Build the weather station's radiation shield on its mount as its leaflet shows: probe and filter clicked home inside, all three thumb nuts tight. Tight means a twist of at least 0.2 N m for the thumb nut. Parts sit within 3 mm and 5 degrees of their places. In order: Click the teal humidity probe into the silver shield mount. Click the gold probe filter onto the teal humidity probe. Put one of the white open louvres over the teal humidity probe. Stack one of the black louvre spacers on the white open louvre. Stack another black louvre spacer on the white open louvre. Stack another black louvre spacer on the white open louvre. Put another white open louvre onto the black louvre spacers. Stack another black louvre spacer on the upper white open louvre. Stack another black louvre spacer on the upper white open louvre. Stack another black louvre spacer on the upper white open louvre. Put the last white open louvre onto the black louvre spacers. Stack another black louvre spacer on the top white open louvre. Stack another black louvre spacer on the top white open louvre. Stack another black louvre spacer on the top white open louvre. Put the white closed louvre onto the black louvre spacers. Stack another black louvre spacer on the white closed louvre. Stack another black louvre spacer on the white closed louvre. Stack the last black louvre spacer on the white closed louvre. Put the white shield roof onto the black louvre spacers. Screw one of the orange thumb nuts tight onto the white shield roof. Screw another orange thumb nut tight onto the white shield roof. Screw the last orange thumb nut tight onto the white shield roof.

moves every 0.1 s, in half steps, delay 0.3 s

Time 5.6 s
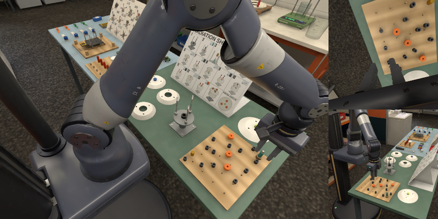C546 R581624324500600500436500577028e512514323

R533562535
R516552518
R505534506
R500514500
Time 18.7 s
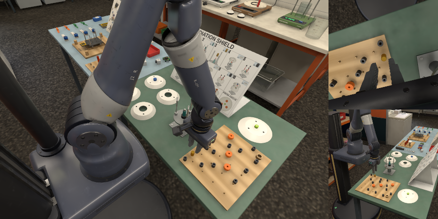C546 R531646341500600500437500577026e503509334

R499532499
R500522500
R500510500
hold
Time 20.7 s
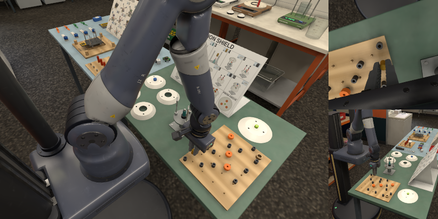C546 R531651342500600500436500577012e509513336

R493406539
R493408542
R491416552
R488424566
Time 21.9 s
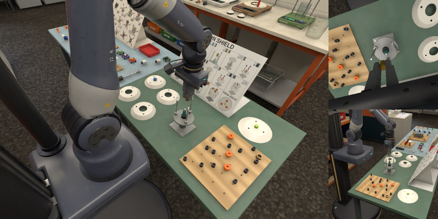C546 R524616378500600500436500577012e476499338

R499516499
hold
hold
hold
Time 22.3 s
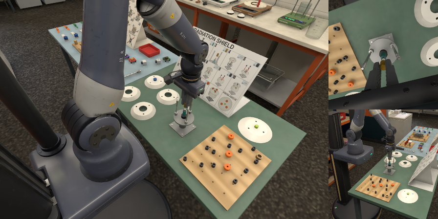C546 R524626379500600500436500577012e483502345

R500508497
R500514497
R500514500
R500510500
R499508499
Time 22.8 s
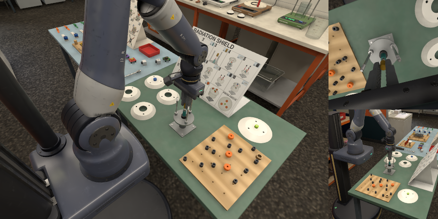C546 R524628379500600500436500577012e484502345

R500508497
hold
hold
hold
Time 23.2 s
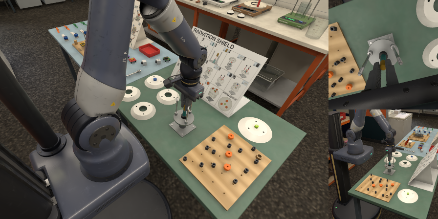C546 R524630379500600500436500577012e486503347

R499504499
R499508499
R499510499
R500510500
R500514500
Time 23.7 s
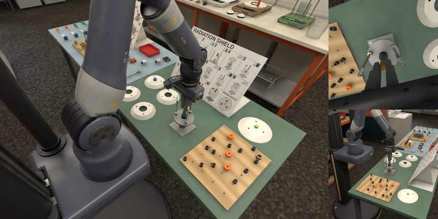C546 R524631379500600500436500577012e487504347

R499516499
hold
hold
R500508497
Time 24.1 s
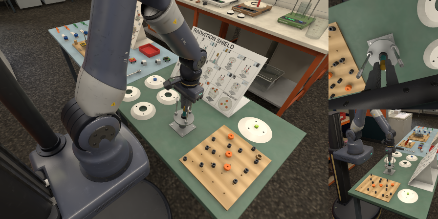C546 R524632379500600500436500577012e487504348

R500504497
R500500497
R499498499
hold
R499496499
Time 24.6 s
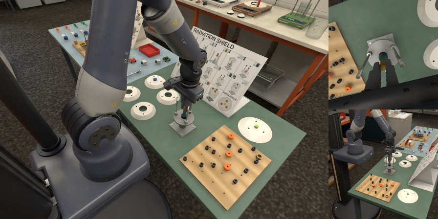C546 R524632379500600500436499577012e487504348

hold
hold
R499498499
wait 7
R499500499500500500510
hold
hold
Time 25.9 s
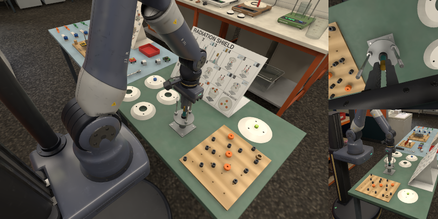C546 R524632379500600500436500577012e487504348

hold
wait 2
R501480499
R501458499
R500432497
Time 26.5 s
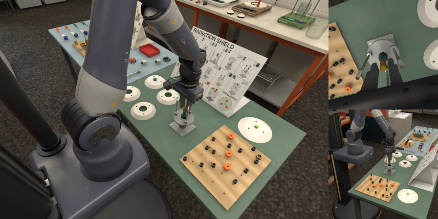C546 R524632379500600500436500577022e487504348

R500416503500498500490
R491426525500490500500
R483450552499482501500
R475478576499474501500
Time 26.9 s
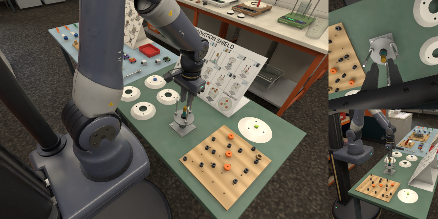C546 R524621379500600500436500577022e482501343

R471498590500466500500
R470516588500466500500
R470528585501466501500
R473544574501466501500
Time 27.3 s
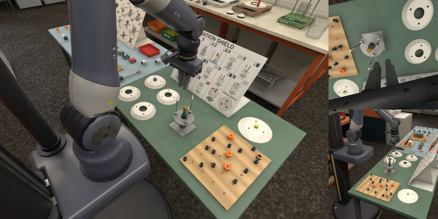C546 R520612392500600500425500566012e476500343

R478556564501464501500
R480566560503464500500
R478572559501466499500
R478574559500466500500
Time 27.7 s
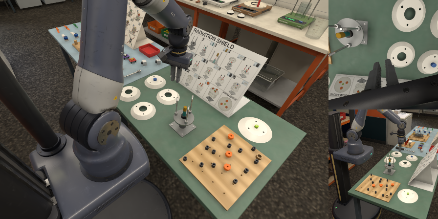C546 R514619410500600499410500544012e479504355

R480576557501466501500
R486566543503474500500
R489554527501482499500
R494538511
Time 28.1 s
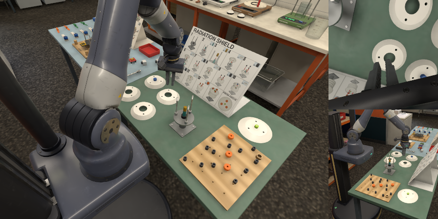C546 R509635423500600499402500519012e482514371

R497528503501498501500
R499514499
hold
R500498497
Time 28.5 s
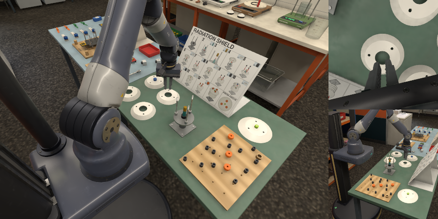C546 R507646429500600499400500507012e484522381

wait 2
R501510499
R503524500
R506536500
R506538500
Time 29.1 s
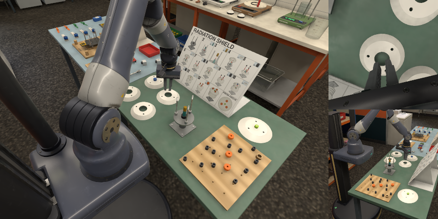C546 R507648429500600500400500508012e485523382

R503532497
R500522497500500500509
hold
hold
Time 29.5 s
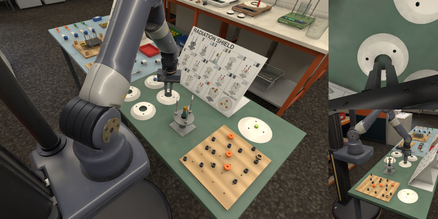C546 R508655430500600500400500508012e487528385

R500500497
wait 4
R500484497
R500464497
R502438493501504499500
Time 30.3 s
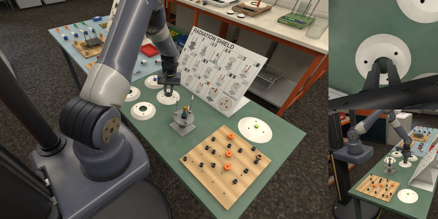C546 R508658430500600500400500507018e488530387

R503418486500508500500
R508406473500518500500
R513402461500530500500
R514404454500534500500
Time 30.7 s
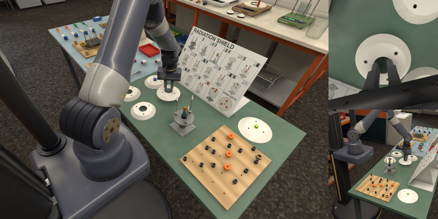C546 R509648429500600500400500509018e486525383

R516404450500534500500
R520414440500536500500
R522430427499538501500
R527452415497538500500
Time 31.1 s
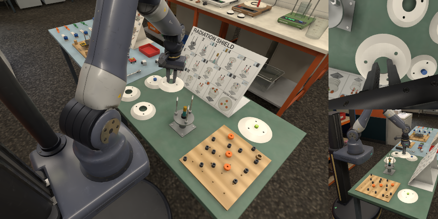C546 R511627420500600500405500530018e482512369

R529474405499536499500
R530488398500534500500
R532496399500532500500
R529500408499532499500
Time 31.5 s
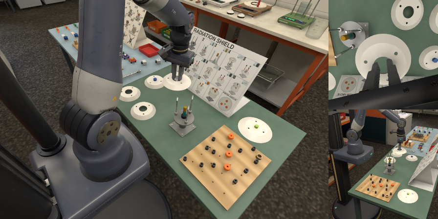C546 R516614404500600500417500556018e478503353

R522504427499526499500
R514514454499514501500
R508520476
R502514493
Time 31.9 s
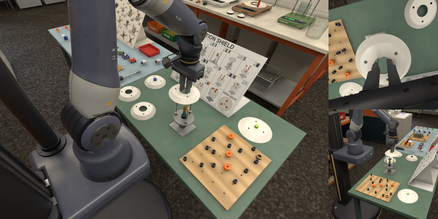C546 R523613383500600500433500574018e476499341

R500506497
hold
hold
hold
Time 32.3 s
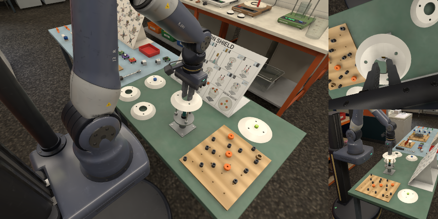C546 R524617379499600500436500577018e478499340

R500506500
R499512499
R499518499
R499520499
R500532500
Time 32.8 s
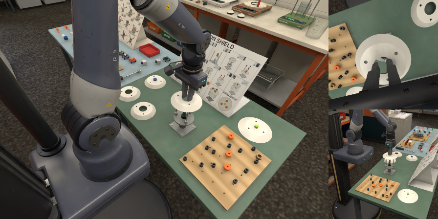C546 R524618379499600500436500577018e478500341

R499542499
R500546497
R500546497501502499500
R500548500
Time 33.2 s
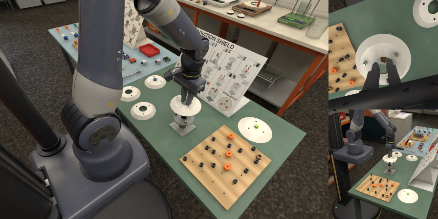C546 R524624379499600500436500577018e482501343

R500544500
R499534499
R500522497
R499510499
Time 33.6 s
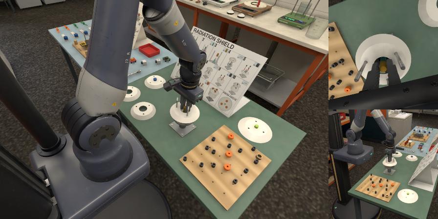C546 R524635379500600500437500577018e488505349

hold
hold
hold
R500500497500500500497
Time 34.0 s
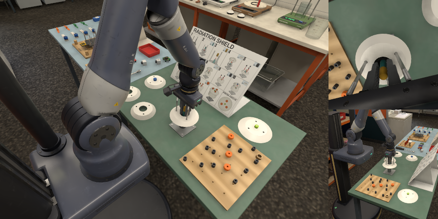C546 R524639379500600500437500577018e492507352

hold
hold
R500498500
hold
hold
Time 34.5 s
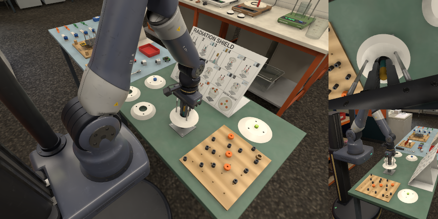C546 R524639379500600500437500577015e492507352

hold
R500500497500500500509
hold
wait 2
R499488499
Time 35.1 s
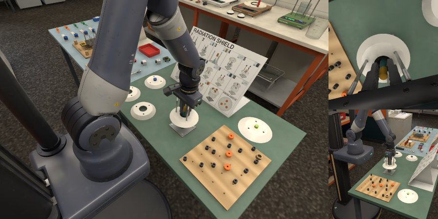C546 R524639379500600500437500577024e492507352

R500472500
R500446500
R500420500
R504402496
R513398491
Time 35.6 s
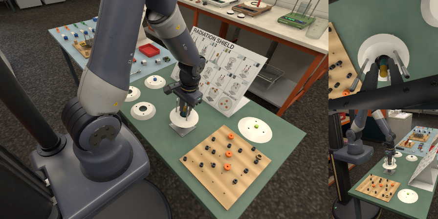C546 R524636379500600500437500577024e490506350

R533424477
R564462460
R584498449
R587522446
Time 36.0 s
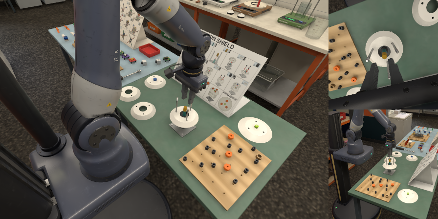C546 R525617378500600500437500577024e478499340

R575544452
R561570460
R546588470
R535598476
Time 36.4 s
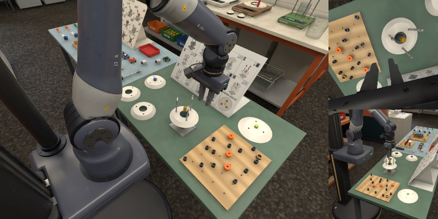C546 R541614368500600500437500577024e485501338

R526596481
R519588485
R513572491
R504548496
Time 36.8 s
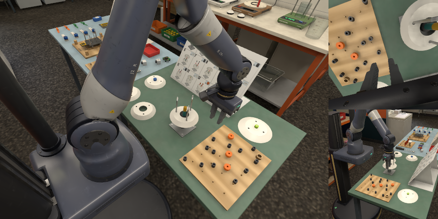C546 R552631361499600500437500577024e501509341

R500526497
hold
hold
hold
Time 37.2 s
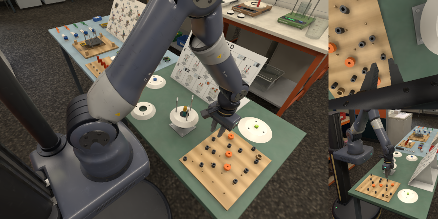C546 R555647359500600500437500577024e513518344

hold
R497516500
R497532500
R497536500
R499530499
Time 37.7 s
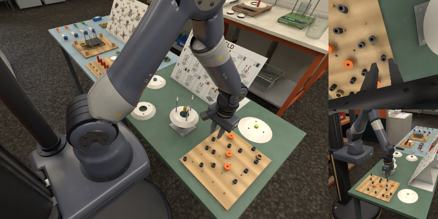C546 R555648359500600500437500577024e514518344

R499516499
R499504499
hold
R499500499500500500485
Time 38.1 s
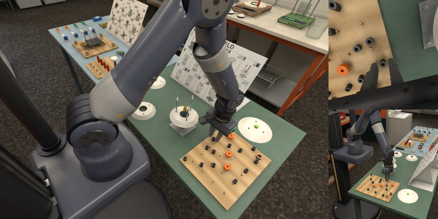C546 R555655359500600500437500577024e518523345

hold
hold
hold
hold
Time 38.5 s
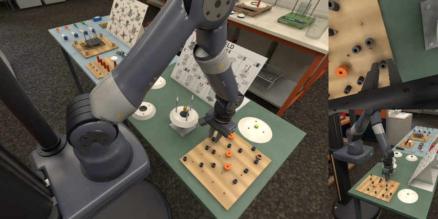C546 R555656359500600500437500577016e518523346

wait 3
R500482500
R497460500
R491432503
R486410508
R475398515
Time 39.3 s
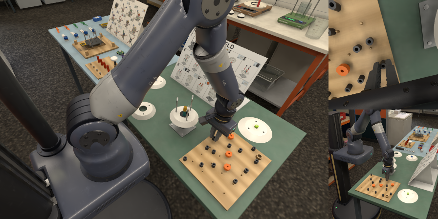C546 R555654359500600500437500577013e517522345

R467396520
R465398524
R462404530
R452416545
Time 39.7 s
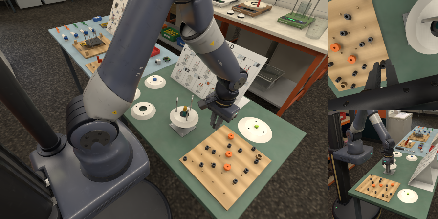C546 R551634362500600500437500577013e505511342

R443436562
R442464570
R448484570
R461496552
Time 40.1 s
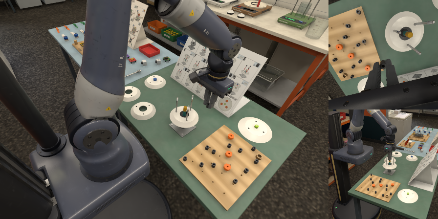C546 R542614370501600500437501577013e487502339

R475500532
R488500514
hold
R500500500
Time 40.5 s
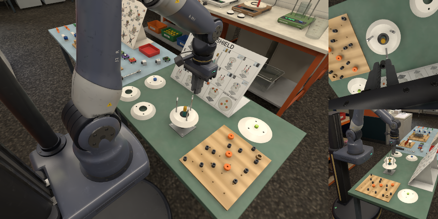C546 R532611383500600500437500577013e480500341

hold
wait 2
R500512497
R500526497
R500526497
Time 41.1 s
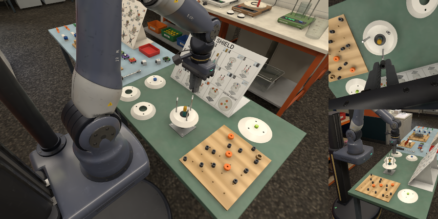C546 R531611385500600500437500577013e480500342

R500520497
R500524497
R499534499
R500548500
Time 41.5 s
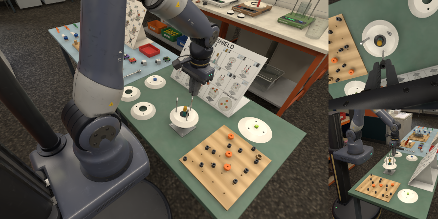C546 R531616384500600500437500577013e482501344

R499560499
R499564499
R500558500
R499542499
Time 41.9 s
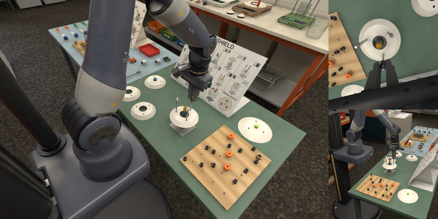C546 R531625384500600500437500577013e486504347

R500526497
R500512497
hold
hold
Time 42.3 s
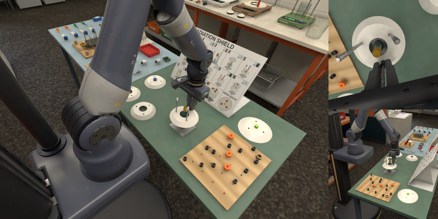C546 R531636385500600500437500577013e493509353

hold
R499498499500500500510
R499498499500500500507
hold
hold
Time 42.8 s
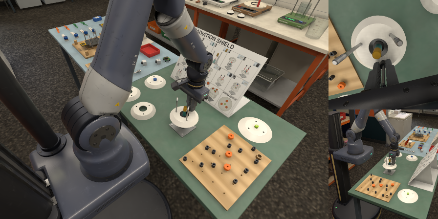C546 R531637384500600500437500577013e494509354

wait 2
R500484500
R500462500
R500434497
R499414496500500500504
